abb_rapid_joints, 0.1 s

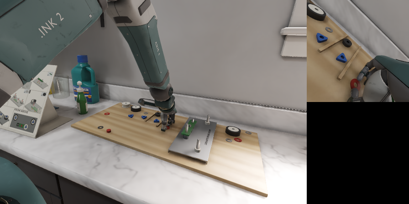R joints -7 43 101 -1 0, 664 93 8, 0 0 -100, 99 13 0, 12, tips 17 26 107, 18 62 108, 6 43 67. Torso joints 689. Base. Camera 103 -232 362, 76 55 -34, 60 -80 3
MoveAbsJ [-7.3,43.0,101.2,-1.4,0.1], vmax, fine, tool0;
g_MoveTo 12.1;
Set_thumb [17.2,25.7,106.7];
Set_index [18.3,62.3,107.7];
Set_middle [6.5,43.4,67.2];
Set_torso [688.9];
Set_base [0.0,0.0,0.0];

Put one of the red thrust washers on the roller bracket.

MoveAbsJ [-7.3,41.6,101.5,-0.3,0.1], vmax, fine, tool0;
g_MoveTo 0.0;
Set_thumb [17.2,32.7,103.7];
Set_index [19.3,53.3,103.7];
Set_middle [6.5,43.3,66.1];
